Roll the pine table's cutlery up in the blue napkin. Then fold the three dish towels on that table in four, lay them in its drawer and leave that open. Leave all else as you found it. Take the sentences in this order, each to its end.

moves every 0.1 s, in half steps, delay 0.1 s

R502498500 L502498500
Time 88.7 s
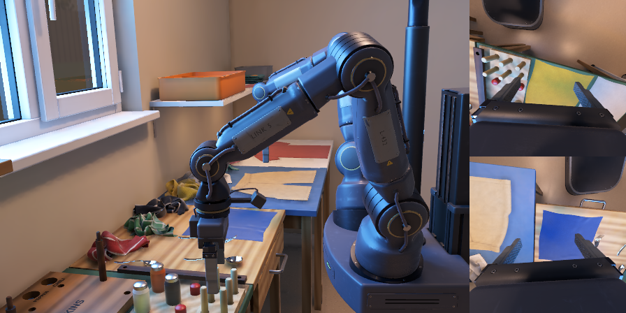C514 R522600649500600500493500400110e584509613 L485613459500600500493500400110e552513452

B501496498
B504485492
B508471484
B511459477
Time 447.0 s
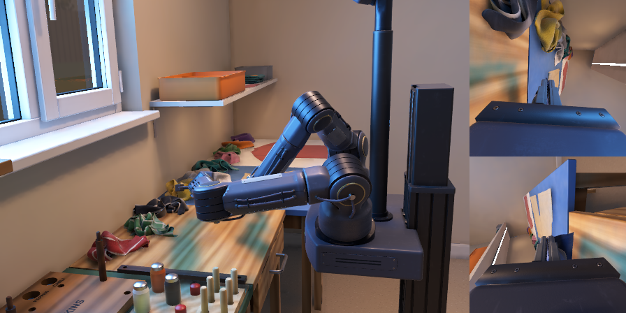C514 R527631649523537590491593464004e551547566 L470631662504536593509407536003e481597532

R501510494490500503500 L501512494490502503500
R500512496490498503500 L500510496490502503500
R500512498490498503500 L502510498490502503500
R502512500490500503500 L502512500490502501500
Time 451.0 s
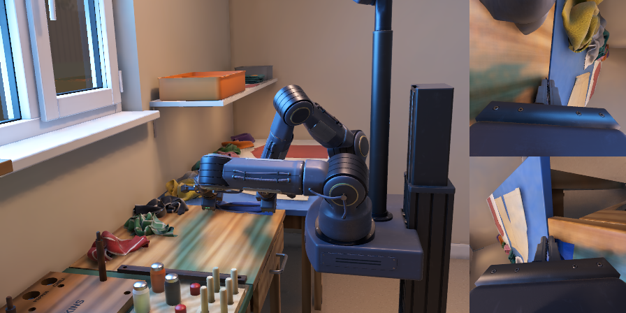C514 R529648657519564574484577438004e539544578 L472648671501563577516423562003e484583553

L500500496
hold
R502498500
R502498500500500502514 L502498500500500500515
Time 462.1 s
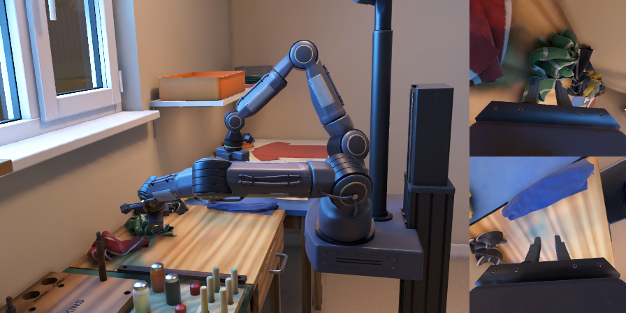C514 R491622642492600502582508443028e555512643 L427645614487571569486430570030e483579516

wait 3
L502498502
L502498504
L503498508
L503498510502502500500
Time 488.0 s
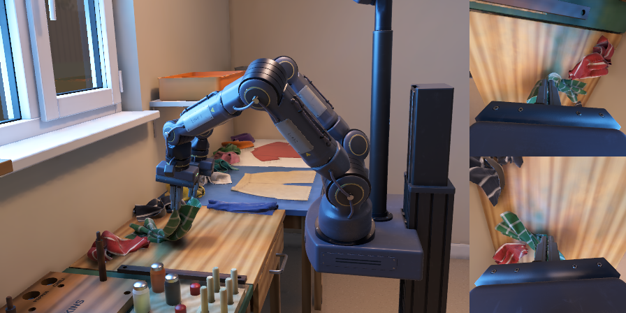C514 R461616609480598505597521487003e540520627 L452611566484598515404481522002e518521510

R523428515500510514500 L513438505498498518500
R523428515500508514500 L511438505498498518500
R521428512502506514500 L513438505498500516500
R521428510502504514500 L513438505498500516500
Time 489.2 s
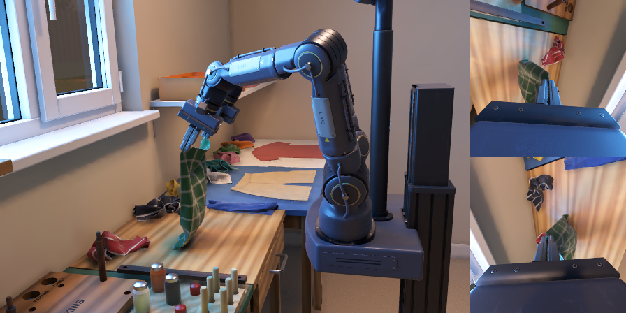C514 R473569615447584513581554479003e576505637 L461568568447584514419445520002e548509506

R504480502 L504478502499500506500
R502492500
hold
hold
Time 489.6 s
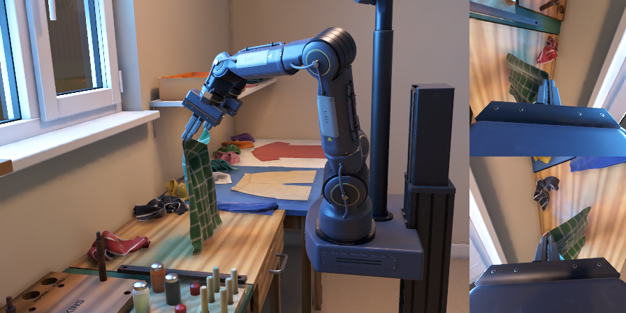C514 R473565615445582514580557480003e577504638 L461564569444582514420443520002e549509506

hold
hold
hold
hold
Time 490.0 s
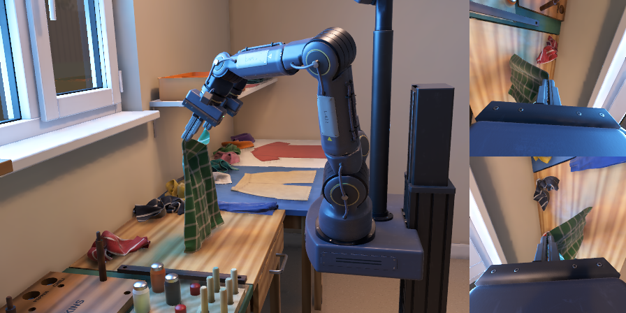C514 R473565615445582514580557480003e577504637 L462564569444582514420443520002e549509506

hold
hold
hold
hold
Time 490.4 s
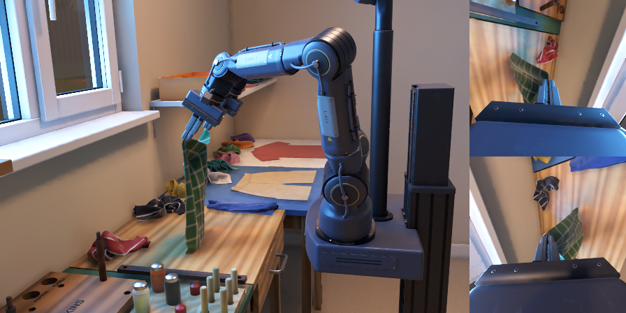C514 R473565615445582514580557480003e577504638 L462564569444582514420443520002e549509506

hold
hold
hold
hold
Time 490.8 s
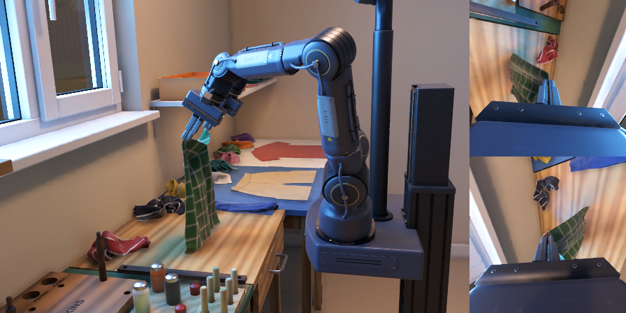C514 R473565615445582514580557480003e577504638 L462564569444582514420443520002e549509506

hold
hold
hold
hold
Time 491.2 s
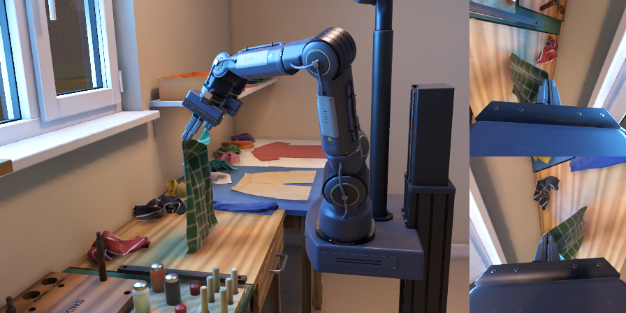C514 R473565615445582514580557480003e577504638 L462564569444582514420443520002e549509506

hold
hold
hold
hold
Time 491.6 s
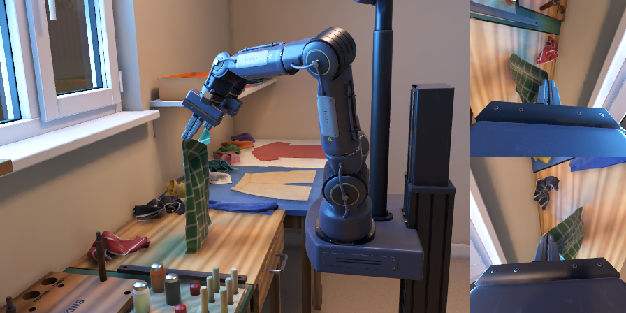C514 R473565615445582514580557480003e577504638 L462564569444582514420443520002e549509506

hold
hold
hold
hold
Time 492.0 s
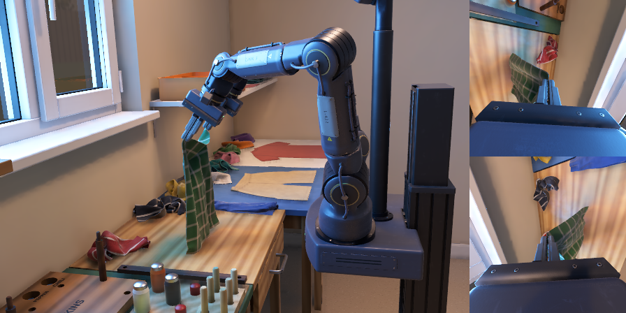C514 R473565615445582514580557480003e577504638 L462564569444582514420443520002e549509506

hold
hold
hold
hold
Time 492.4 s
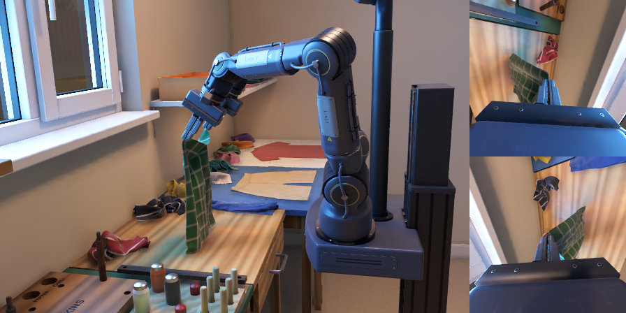C514 R473565615445582514580557480003e577504638 L462564569444582514420443520002e549509506

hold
R502498498 L502498498
R497496494498500498500 L497496494500500498500
R491492487498500496500 L491492487500500496500
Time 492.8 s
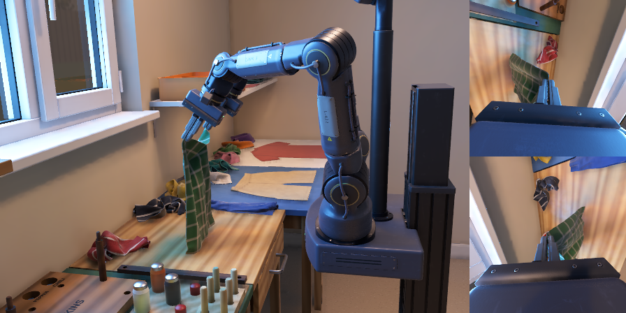C514 R473565615445582514580557480003e576505637 L461564568445582514420443520002e549509506

R484488482499500494500 L484490478499500492500
R481486476499500492500 L479488472497502490500
R477486475497500492500 L475488469497502490500
R475488475497500492500 L475488469497500492500
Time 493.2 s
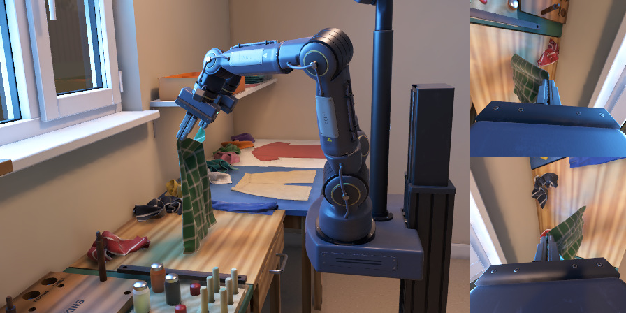C514 R469562610450585513583552479003e570506632 L457562563450586513417448521002e546509506

R475490475499500492500 L473490471499500494500
R475492475499500494500 L473492471499500494500
R473492475498500496500 L473494471
R472494477498500496500 L471496471498500496500
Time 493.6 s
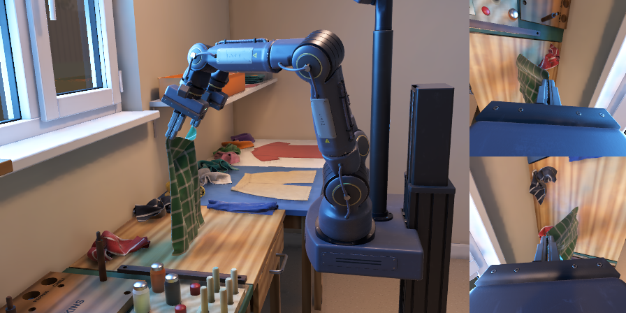C514 R463561605455588512586547478003e561508627 L451561557455588512414453522002e542510506

R472496477498500496500 L469496472498500496500
R470498479 L469496474498500496500
R468498480498500498500 L471496475498500496500
R472496481 L470498477
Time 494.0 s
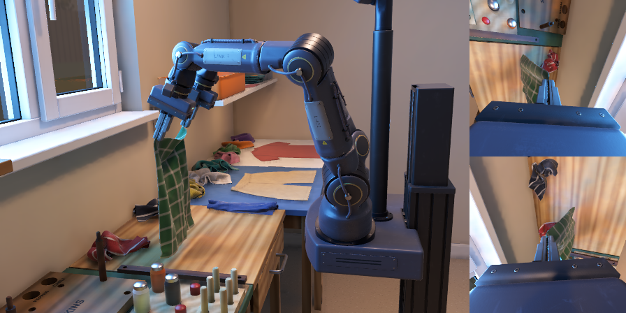C514 R456560600457590511587544478003e553512622 L443560551458590511413457522002e536512507

R478496483500500498500 L476498481
R485498490 L483498486
R492500495 L493496493
hold
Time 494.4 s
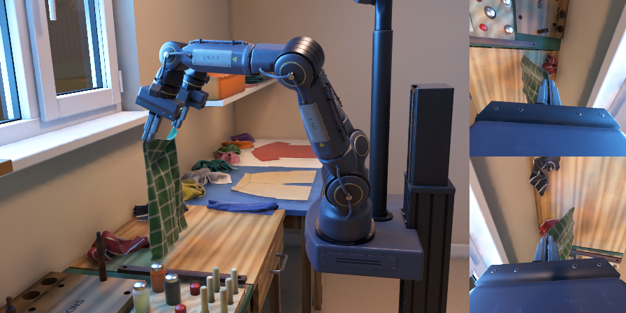C514 R451560596459591511588542478003e548515619 L438560546459590511412457522002e533513507

hold
R504498502
hold
hold
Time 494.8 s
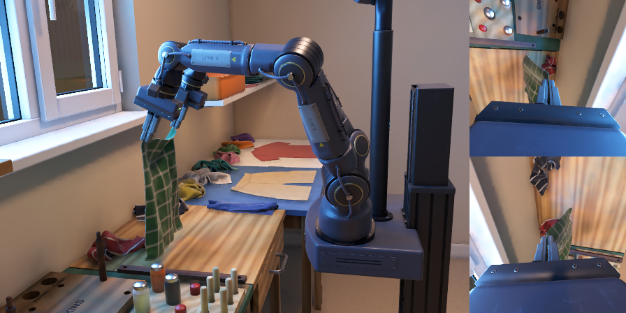C514 R451560596459590511588543478003e548515619 L438560546459590511412457522002e533513507

hold
hold
L504498502500500498500
hold
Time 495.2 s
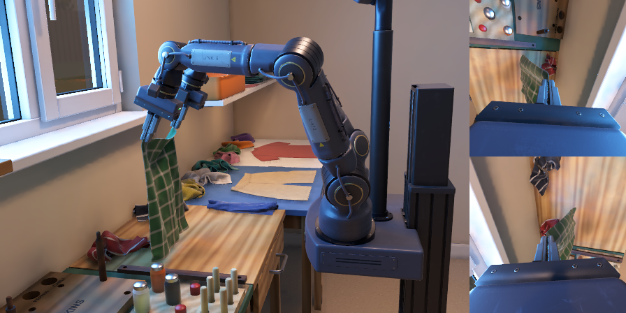C514 R451560596459590511588543478003e548515619 L438560546459590511412457522002e533513507

hold
hold
hold
hold
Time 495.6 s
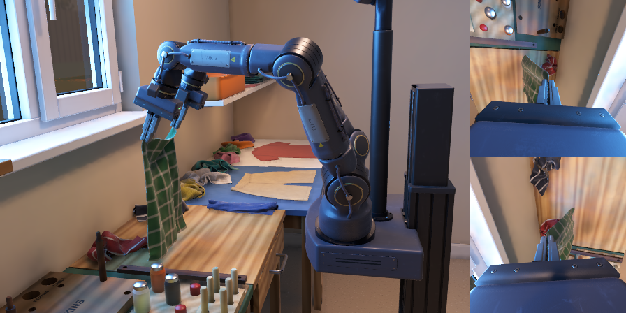C514 R451560596459590511588543478003e548515619 L438560547459591511412458522002e533513507

hold
hold
hold
hold
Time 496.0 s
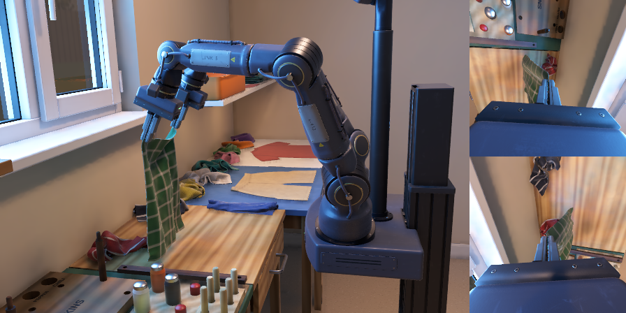C514 R451560596459590511588543478003e548515619 L438560547459591511412458522002e533513507

hold
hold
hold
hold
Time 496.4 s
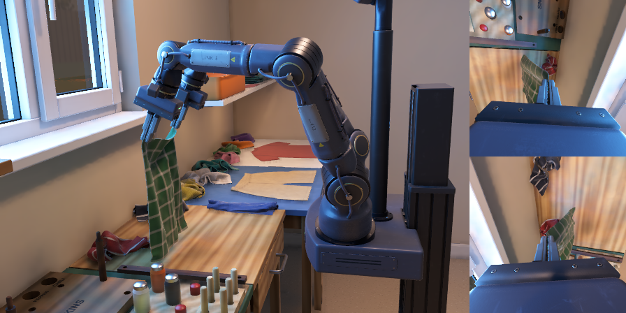C514 R451560596459590511588543478003e548515619 L438560547459591511412458522002e533513507

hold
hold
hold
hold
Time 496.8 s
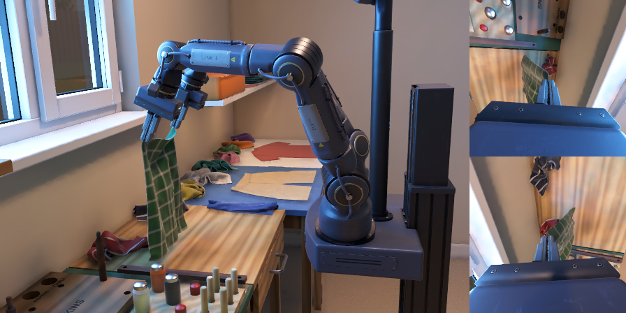C514 R451560596459590511588543478003e548515619 L438560547459591511412458522002e533513507

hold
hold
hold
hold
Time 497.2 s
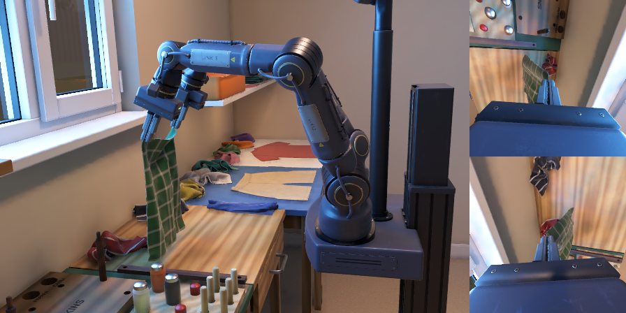C514 R451560596459590511588543478003e548515619 L438560547459591511412458522002e533513507

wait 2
R504498502
R504498504498500500500
R503496506 L502498500
R503498508 L502498500498500502500
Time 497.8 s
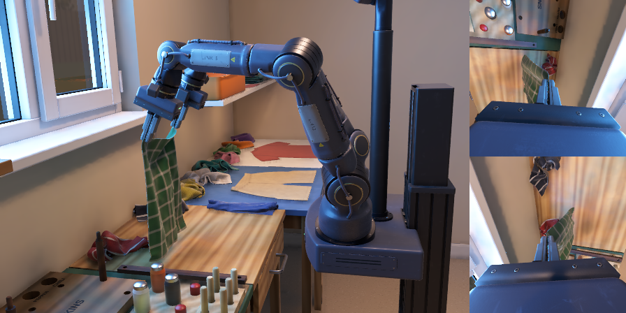C514 R451560597459591510588542477003e548515619 L438560547459591511412458522002e533513507

R505498507 L502498498
R505498507 L502496498
R503496506 L502498498500498500500
R503498506 L502498500
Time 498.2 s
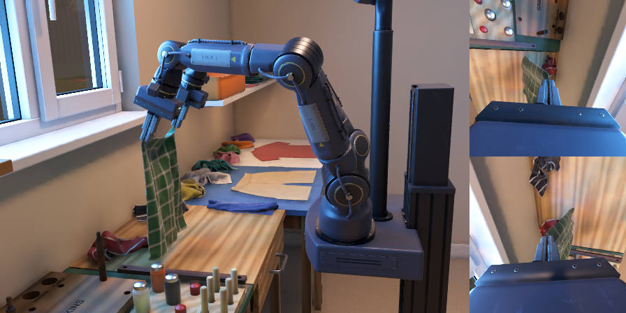C514 R451560598459591510588542477003e548515620 L438560546459591510412458522002e533513507

L502498500
R504498504
hold
hold
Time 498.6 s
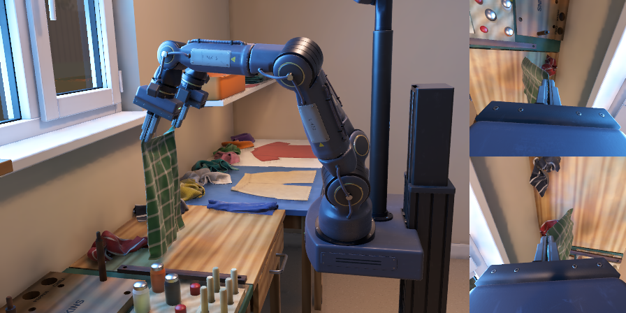C514 R451560599459591510588542477003e549514620 L438560546459591510412458522002e533513507

hold
hold
hold
hold
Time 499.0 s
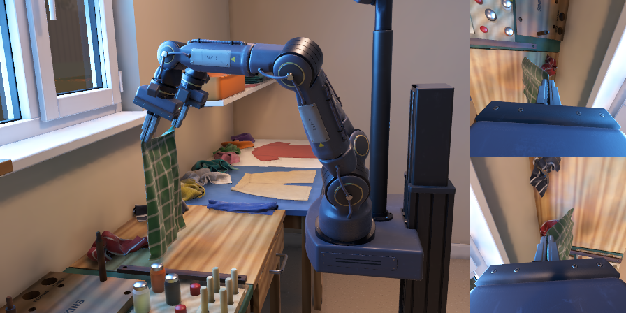C514 R451560599459591510588542477003e549514620 L438560546459591510412458522002e533513507

hold
hold
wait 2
R512504499500500498500 L510504501
R520510498 L520510498498500498500
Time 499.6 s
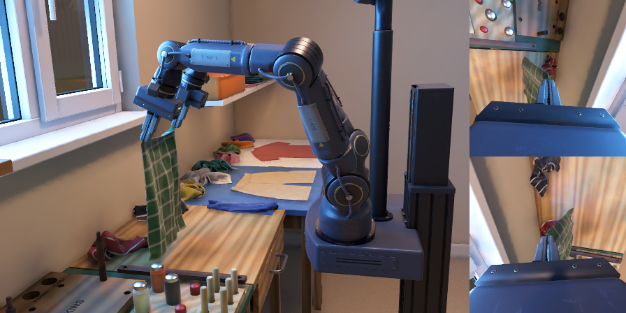C514 R451560599459591510588542477003e549514620 L438560546459591510412458522002e534513507

R531518495498500496500 L531516495498500496500
R539522494499500494500 L537522494499502494500
R543524495499500494500 L541524492499502494500
R543524493499500494500 L543524491499500494500
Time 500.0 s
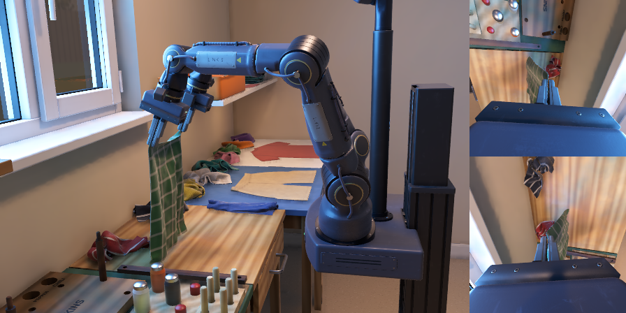C514 R458564597462592510589539477003e553512622 L444564545462592509411461523002e538512505

R543522493499500494500 L543522491499500494500
R543520491499500494500 L541520490499500494500
R543520491497500494500 L543520491497500492500
R543520491497500492500 L543520491497500492500
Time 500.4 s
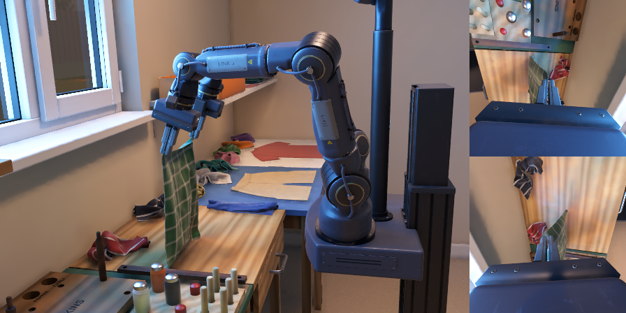C514 R467569595467594509591534477003e558510624 L453570542466594508409465523002e545510504

R545520493497500492500 L543520491499500492500
R545520491499500492500e520494500 L545518491499500492500
R543518491499500492500 L545518491497500492500
R543518491499500492500 L543518491497500494500
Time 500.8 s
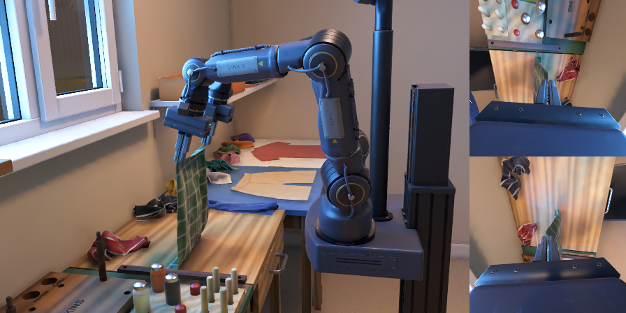C514 R476574593472596507593529476003e562508625 L462574540472596507407471524002e550509504

R543520493497500492500 L543520491499500492500
R545520491497500492500 L543520491499500492500
R543520491499500492500 L543520491497500492500
R543520491499500492500 L543520493497500492500
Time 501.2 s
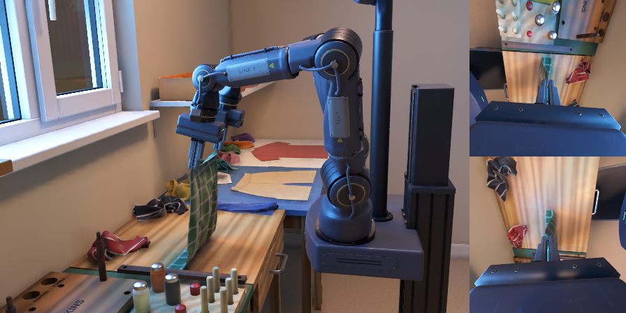C514 R485579591478597505594522476003e565507626 L471579538477597506406477524002e556508503

R543522491497500492500 L543520491499500492500
R543522491497500492500 L543522491499500492500
R541522492499500492500 L541522490497500492500
R541522492499500492500 L541522490497500492500
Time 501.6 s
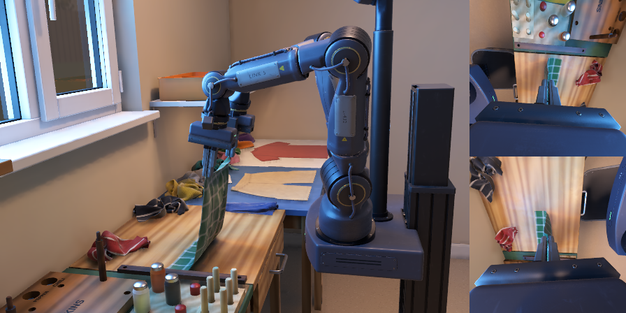C514 R494584588484599504596516476003e567506627 L480584535484599504405483525002e560508503

R543524491497500492500 L541522490497500492500
R541522490497500492500 L541522492497500492500
R541522492497500492500 L541524492499500492500
R539522492497500492500 L539522490499500492500
